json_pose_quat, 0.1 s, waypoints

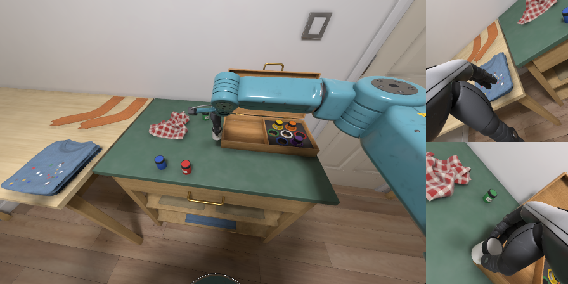R 607 -75 122, 0 0 -100, 99 -11 0, 29, tips 16 25 124, 21 69 126, 4 69 125. L 312 474 200, 0 0 -100, -100 0 0, 96, tips 15 12 123, 21 -106 124, 4 -106 125. Base. Head -7 45. Camera 190 -10 468, 70 -9 -70, -12 -99 0
{"right": {"position": [0.607, -0.075, 0.122], "rotation": [0.000, -0.745, -0.667, -0.003], "gripper": 0.029, "thumb": [0.016, 0.025, 0.124], "index": [0.021, 0.069, 0.126], "middle": [0.004, 0.069, 0.125]}, "left": {"position": [0.312, 0.474, 0.200], "rotation": [0.000, 0.707, -0.707, 0.000], "gripper": 0.096, "thumb": [0.015, 0.012, 0.123], "index": [0.021, -0.106, 0.124], "middle": [0.004, -0.106, 0.125]}, "base": [0.000, 0.000, 0.000], "head": [-0.122, 0.781]}

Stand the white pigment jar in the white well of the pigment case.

{"right": {"position": [0.618, -0.178, 0.122], "rotation": [0.000, -0.738, -0.675, 0.001], "gripper": 0.014, "thumb": [0.017, 0.037, 0.121], "index": [0.021, 0.060, 0.124], "middle": [0.004, 0.067, 0.125]}, "head": [-0.119, 0.780]}
